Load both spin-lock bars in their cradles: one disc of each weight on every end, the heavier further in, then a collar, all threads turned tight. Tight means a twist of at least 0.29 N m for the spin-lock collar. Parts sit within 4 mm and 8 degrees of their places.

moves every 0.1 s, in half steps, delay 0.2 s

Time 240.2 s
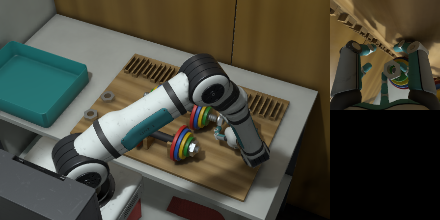C547 R546819534484544588404471497077t500454647i543486646m528537647r471537647l457486646e515700462

R485496503r517498497
R489496504500498500500
R490498502497498500500
R492498501489500504500m481499496r517499496
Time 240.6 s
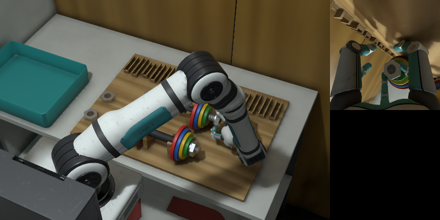C547 R543819535484544588404471497077t500454647i543486646m529537647r471537647l457486646e514699462

R493498499481500510500
R494498501476500514500m481499496r518499497
R494498501473500514500m480500496
R496498499471500513500r519500497
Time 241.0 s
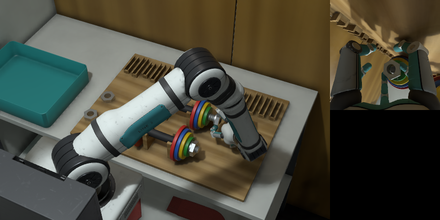C547 R543819535481552583406466500076t500454647i543486646m528536647r471536646l457486646e512696463

R496498499471500513500m480501496
R494498501474500513500
R496498499476498511500m479501496r520500497
R500496497484498507500
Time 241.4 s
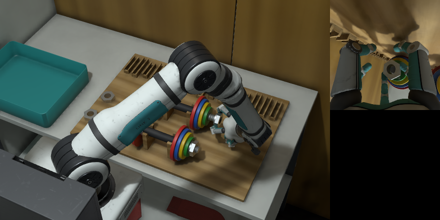C547 R542820535475565572410458508076t500454647i543486646m528536647r472537646l457486646e509693465

R503496497m479502496
R505498494r521500497
R508496494m478500495
Rr522498496
